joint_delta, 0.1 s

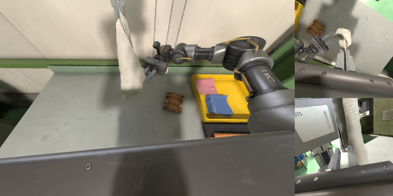R joints 86 25 -106 86 3 82 -105, 422 -22 279, -81 59 0, 59 81 0, 19. L joints 160 -6 -140 84 -27 85 -159, 431 35 503, -18 2 -98, -13 99 4, 2. Torso joints 721. Base. Head -5 58. Camera 119 -6 602, 53 -5 -85, -9 -100 0

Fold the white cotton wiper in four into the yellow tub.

R500500500499500500500491 L500500500500500500499498 E500500
